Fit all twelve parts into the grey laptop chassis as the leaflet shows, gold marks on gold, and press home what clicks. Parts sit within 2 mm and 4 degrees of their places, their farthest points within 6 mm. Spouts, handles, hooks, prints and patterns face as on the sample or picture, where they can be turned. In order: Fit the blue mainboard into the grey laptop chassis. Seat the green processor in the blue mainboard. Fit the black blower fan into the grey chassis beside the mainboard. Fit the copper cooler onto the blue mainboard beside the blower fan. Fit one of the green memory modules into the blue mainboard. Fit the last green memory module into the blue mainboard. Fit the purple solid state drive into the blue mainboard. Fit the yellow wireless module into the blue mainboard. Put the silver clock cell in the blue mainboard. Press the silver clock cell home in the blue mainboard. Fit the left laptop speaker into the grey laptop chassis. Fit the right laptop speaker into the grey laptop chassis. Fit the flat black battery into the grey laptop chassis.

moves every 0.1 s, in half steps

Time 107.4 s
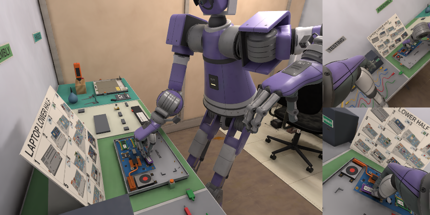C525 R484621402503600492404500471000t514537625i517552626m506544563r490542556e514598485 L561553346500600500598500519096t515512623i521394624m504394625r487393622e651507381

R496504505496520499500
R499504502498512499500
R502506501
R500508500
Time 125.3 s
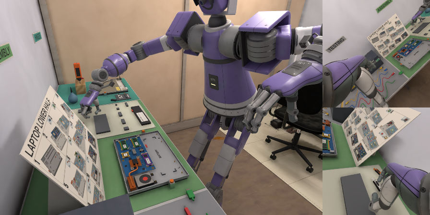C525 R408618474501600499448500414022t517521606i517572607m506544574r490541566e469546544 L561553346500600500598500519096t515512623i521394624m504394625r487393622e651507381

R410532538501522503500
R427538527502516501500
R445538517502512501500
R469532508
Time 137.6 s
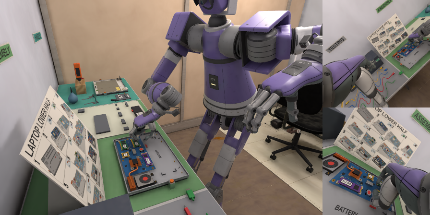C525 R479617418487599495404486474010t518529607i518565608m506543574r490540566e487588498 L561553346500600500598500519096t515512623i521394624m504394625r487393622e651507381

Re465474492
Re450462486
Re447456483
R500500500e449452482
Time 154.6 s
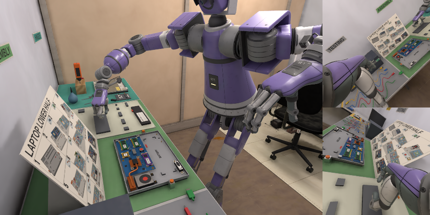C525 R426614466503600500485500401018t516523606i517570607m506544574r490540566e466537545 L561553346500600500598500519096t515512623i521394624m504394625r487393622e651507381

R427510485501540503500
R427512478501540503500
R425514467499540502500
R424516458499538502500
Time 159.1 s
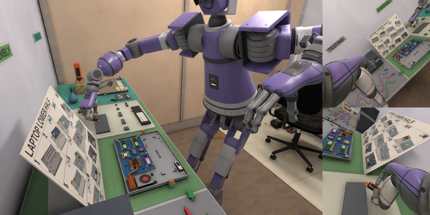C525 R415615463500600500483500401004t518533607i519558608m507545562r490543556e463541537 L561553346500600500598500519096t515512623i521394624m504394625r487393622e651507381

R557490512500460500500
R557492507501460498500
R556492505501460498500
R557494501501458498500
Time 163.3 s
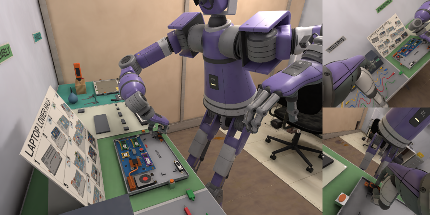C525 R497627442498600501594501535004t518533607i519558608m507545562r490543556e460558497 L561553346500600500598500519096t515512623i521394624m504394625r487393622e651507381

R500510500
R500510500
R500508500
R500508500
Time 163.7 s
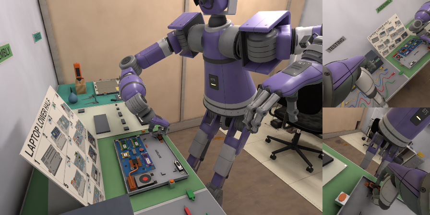C525 R497629442498600501594501535004t518533607i519558608m507545562r490543556e461559496 L561553346500600500598500519096t515512623i521394624m504394625r487393622e651507381

hold
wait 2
R500502500t500502499i500497498
R500500500t500499500i500499500
R500494500i500501500
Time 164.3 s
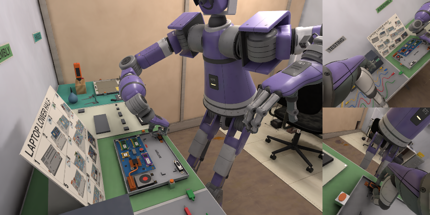C525 R497629442498600501594501535005t518532607i519558608m507545562r490543556e461559496 L561553346500600500598500519096t515512623i521394624m504394625r487393622e651507381

R500490500t500498500i500502500
R498482499t500497500i500503500
R500478500t500499500i499504500m500499505r500499504
R500470500m500499506r500499505
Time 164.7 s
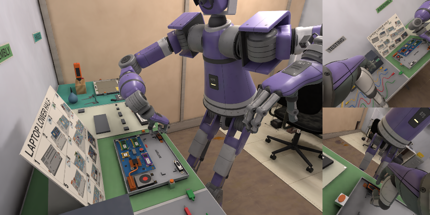C525 R497625442498600501594501535008t518530607i518562608m507545565r490542558e460557497 L561553346500600500598500519096t515512623i521394624m504394625r487393622e651507381

R500464500m500500506r500499505
R498460499m500500506r500499506
R500462500m500499505r500499505
R500476500m500499504r500499504
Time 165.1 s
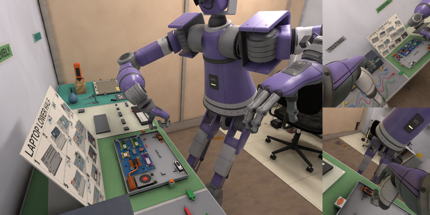C525 R497618442498600501594502535008t518530607i518563608m507544572r490541564e459554498 L561553346500600500598500519096t515512623i521394624m504394625r487393622e651507381

hold
R500500500
Rm500500501
hold
Rt500497504i500503505m499500505
Rt500487514i498517515m499502520
Rt501474518i502531517m498523542
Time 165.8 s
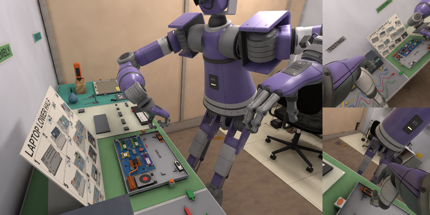C525 R497617442498600501594501535014t518526612i517569615m506543581r490540566e458554498 L561553346500600500598500519096t515512623i521394624m504394625r487393622e651507381

Rt501465512i503536509m500556544
Rt499472503i505524501m501554528
Rt497484499i505510499m502538509
Rt497493498i504503499m501517500
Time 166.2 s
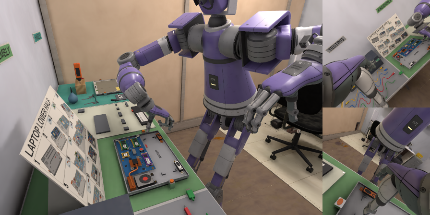C525 R497617442498600501594501535092t518493624i521604625m506595625r490540566e458554498 L561553346500600500598500519096t515512623i521394624m504394625r487393622e651507381

hold
hold
R495490513t499507501i500498500m500496500
R487482531t499512501i500493500m500490500
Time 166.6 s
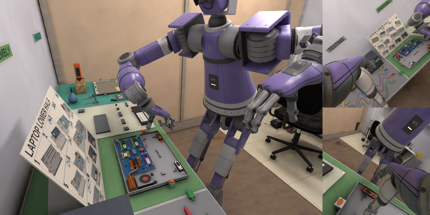C525 R497617443498600501594501535096t515490623i523601626m506605625r490540566e458554499 L561553346500600500598500519096t515512623i521394624m504394625r487393622e651507381

R474478556t500514501i500492499m500488500
R464484578t500511500i500494499m500488500e493470578
R455488597501498498500t500508500i500492499m500489500e498464595
R452494606t500504500i500495500m500495500
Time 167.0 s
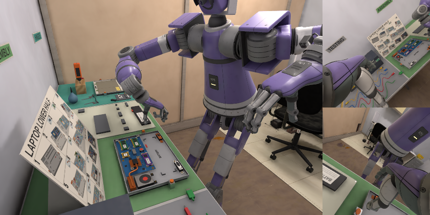C525 R490613458498600501593501536070t515506624i523591626m506590625r490540566e457548514 L561553346500600500598500519096t515512623i521394624m504394625r487393622e651507381

R452498606t500502500i500496500m500496500
R452502606500498500500t500504500i501500500m500499500
R452506606t500509500i500498500m500497500r500500498
R452512606501498498500t500501500i500499500m500499500r500500501
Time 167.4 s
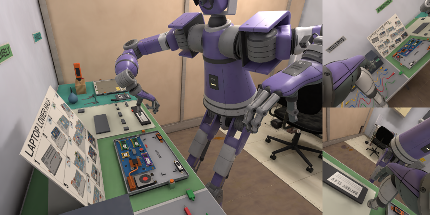C525 R480613479499600500593501537061t515511624i524587625m506586625r490540565e462542535 L561553346500600500598500519096t515512623i521394624m504394625r487393622e651507381

R452518606t500497500i500498500r500500501
R453524602i500499500
R462530584500498500500
R472532562
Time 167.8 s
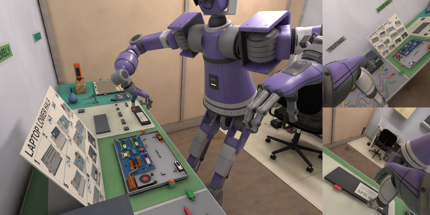C525 R471618500500600500593500537062t515508624i524586625m506586625r490540566e468537548 L561553346500600500598500519096t515512623i521394624m504394625r487393622e651507381

R484528534
R493520514
R499512504
hold
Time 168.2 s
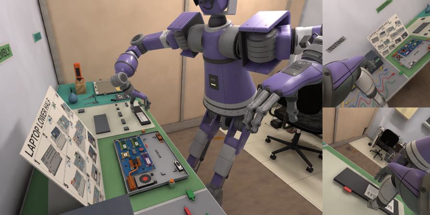C525 R468622504500600500593500538063t515508624i524586625m506586625r490540566e469537549 L561553346500600500598500519096t515512623i521394624m504394625r487393622e651507381

hold
hold
hold
R501508498t500505500i500495500m500495500
R501516498
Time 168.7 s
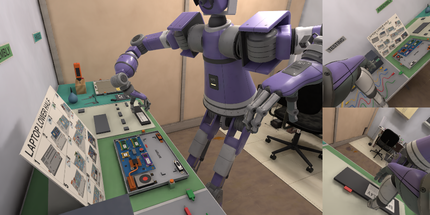C525 R468623504500600500593500538058t515510624i524583625m506583625r490540566e469537549 L561553346500600500598500519096t515512623i521394624m504394625r487393622e651507381

R500520500t500505500i500495500m500495500
R500518500t500504500i500495500m500495500e494500492
R502512501t500504500i500495500m500495500
R501506498t500504500i500495500m500495500
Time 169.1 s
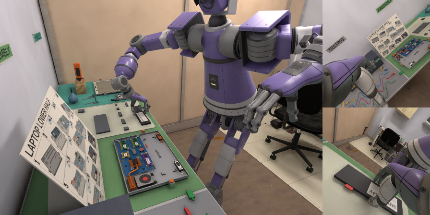C525 R469626504500600500593500538047t515515624i524577625m506577625r490540566e468538547 L561553346500600500598500519096t515512623i521394624m504394625r487393622e651507381

Rt500504500i500495500m500495500
R500502500t500499500i501500500m501500500
Rt500507499i500497499m500497499r500500499
Rr500500497
Rt500508499i499496499m500496499
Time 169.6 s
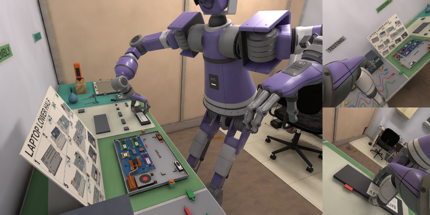C525 R469627504500600500593500538043t515517624i524575625m506575625r490540564e468538547 L561553346500600500598500519096t515512623i521394624m504394625r487393622e651507381

Rr500500497
R500500500r500501498
Ri500496500
Rt501507499
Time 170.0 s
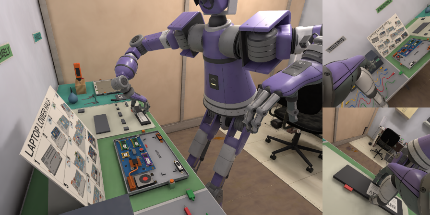C525 R469626504500600500593500538038t515520624i524573625m507574625r490541562e468538547 L561553346500600500598500519096t515512623i521394624m504394625r487393622e651507381

Rt501507499i500496500m500496499r500500499
Rt501508499m500495499
Rt501509499i500495499r500500498
Rt501510498m499494499
Rt501511498i499495499r500501498
Rt501512498m499493499
R500500500t501514497i499494499m500493498r500501498
hold
Rt502516497i500493499m500492498
hold
Rt502518496m500491497r500501499
hold
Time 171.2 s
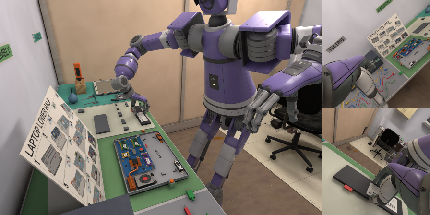C525 R469626504500600500593500538037t515520624i524571625m507573625r490543557e468538547 L561553346500600500598500519096t515512623i521394624m504394625r487393622e651507381

hold
R499496502
R500488500
R501476492
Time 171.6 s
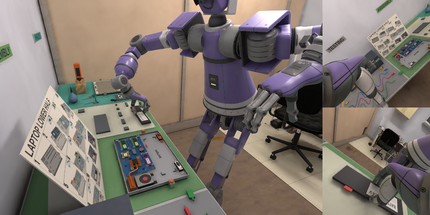C525 R469625504500600500593500538037t514520624i524571625m507573625r490543557e468538547 L561553346500600500598500519096t515512623i521394624m504394625r487393622e651507381

R505466480
R513460456
R522458431
R528464410i499493498r500500499
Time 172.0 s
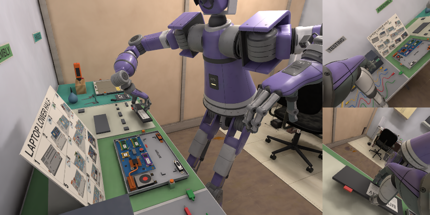C525 R471618496500600500593500538037t514520624i524571625m507573625r490543557e467537545 L561553346500600500598500519096t515512623i521394624m504394625r487393622e651507381

R528474404500502500500
R530480396
R531484394e467524418
R532488397e469522413
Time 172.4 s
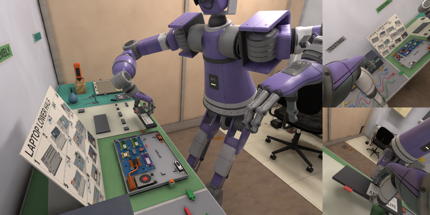C525 R478613473499600500593500537037t514520624i524571625m507573625r490543556e460543531 L561553346500600500598500519096t515512623i521394624m504394625r487393622e651507381

R532490399e476522411
R532494397e483524405
R530496396e490522403
R533500395e495522401
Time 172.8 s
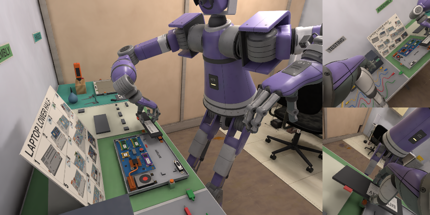C525 R485613452500600501593500537037t514520624i524571625m507573625r490543556e457547511 L561553346500600500598500519096t515512623i521394624m504394625r487393622e651507381

R531500394498502499500e502520399
R530504398e509518401
R530506398e516516400
R532512397e523516398
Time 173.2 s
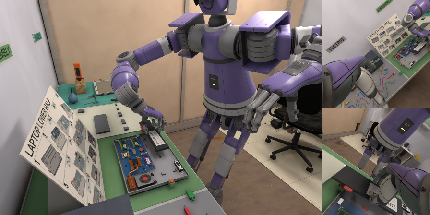C525 R491614430500600500593500536036t514520624i524571625m507573625r490543556e458551490 L561553346500600500598500519096t515512623i521394624m504394625r487393622e651507381

R531516401e530514403
R526522416e532514416
R519524439e530512439
R510522465e519510464
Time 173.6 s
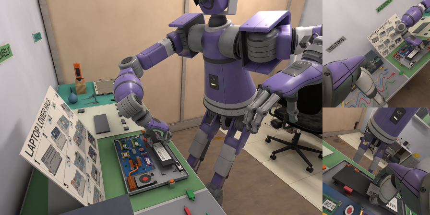C525 R496619415500600500593500536036t514520624i524571625m507573625r490543556e465555473 L561553346500600500598500519096t515512623i521394624m504394625r487393622e651507381

R503514484
R501510496
R500502500
hold
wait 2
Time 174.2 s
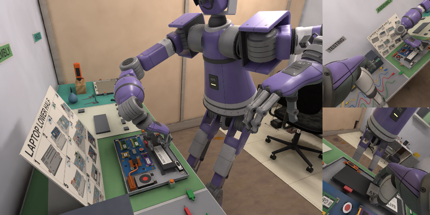C525 R496620413500600500593500536036t514520624i524571625m507573625r490543556e466555471 L561553346500600500598500519096t515512623i521394624m504394625r487393622e651507381

R499502502501504498500
R499504502501506498500
R499508502501504498500
R500510500
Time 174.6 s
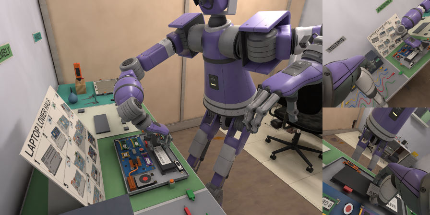C525 R496621414501600500594499534036t514520624i524571625m507573625r490543556e466556471 L561553346500600500598500519096t515512623i521394624m504394625r487393622e651507381

R500510500
R500508500
R500508500
R500508500
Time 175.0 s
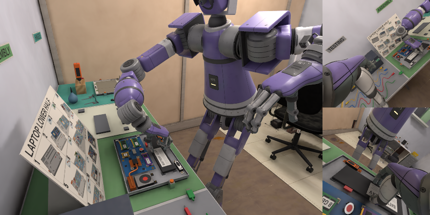C525 R496624414501600500594499534036t514520624i524571625m507573625r490543556e467557471 L561553346500600500598500519096t515512623i521394624m504394625r487393622e651507381

R500506500
R500506500
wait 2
R500510500
R500514500
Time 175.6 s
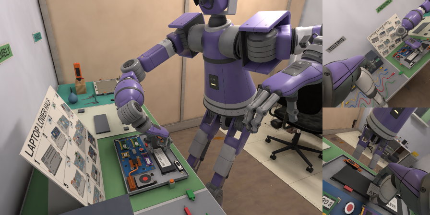C525 R496624414501600500594499534037t514521624i524571625m507574625r490543556e467558471 L561553346500600500598500519096t515512623i521394624m504394625r487393622e651507381

R500518500
R500520500
R500524500
R500528500
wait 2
R498520499i499493499m499491498
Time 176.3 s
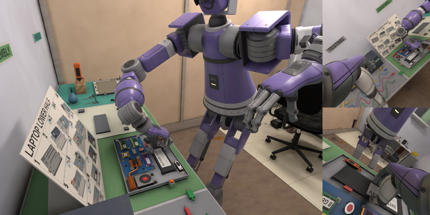C525 R496625414501600500594499534037t514520624i524571624m507574625r490543556e468558471 L561553346500600500598500519096t515512623i521394624m504394625r487393622e651507381

R498510499t501509499i499500501m499498500r500499502
R500504500t501492501i500513502m499511501r500499505
R500498500t501481501i500522501m499517501r500497509
R502492501t501477500i500524500m500520500
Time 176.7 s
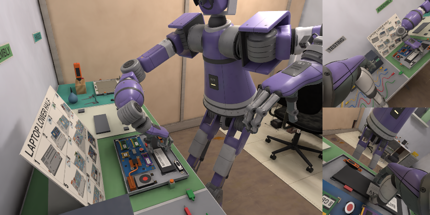C525 R496624414501600500594499534051t515516625i524582626m506583626r490541561e467558471 L561553346500600500598500519096t515512623i521394624m504394625r487393622e651507381

R499486502t500477499i500513499r500499505
R500478500t500492499
R500468500t500499500m500501500
R500448500e486472504
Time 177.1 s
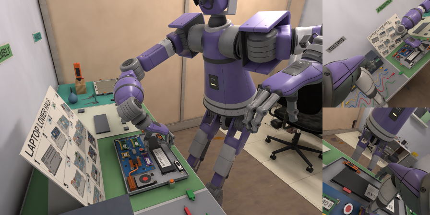C525 R496620414501600500594499534083t515497624i524595625m506595625r490540566e466556472 L561553346500600500598500519096t515512623i521394624m504394625r487393622e651507381

R500432500e482464504
R500424500e482462502
R500426500
R500426500
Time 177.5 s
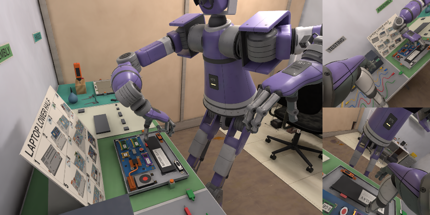C525 R496605414501600500594499534081t515498624i524595625m506595625r490540566e463549472 L561553346500600500598500519096t515512623i521394624m504394625r487393622e651507381

R500428500
R499440502
R500458500
R500478500
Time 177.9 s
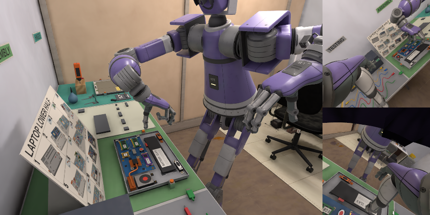C525 R496593414501600500594499534081t515499624i524595625m506595625r490540566e461544473 L561553346500600500598500519096t515512623i521394624m504394625r487393622e651507381

hold
hold
hold
hold
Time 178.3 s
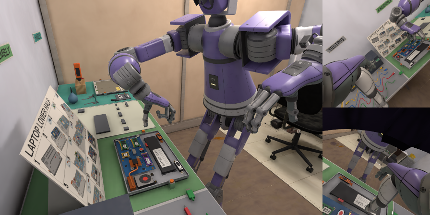C525 R496592414501600500594499534081t515499624i524595625m506595625r490540566e461544473 L561553346500600500598500519096t515512623i521394624m504394625r487393622e651507381

hold
hold
hold
hold
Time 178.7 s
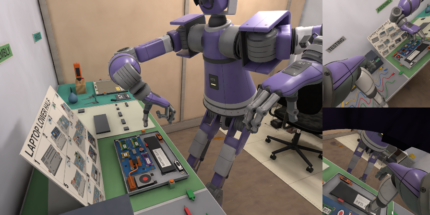C525 R496592414501600500594499534081t515499624i524595625m506595625r490540566e461544473 L561553346500600500598500519096t515512623i521394624m504394625r487393622e651507381

done
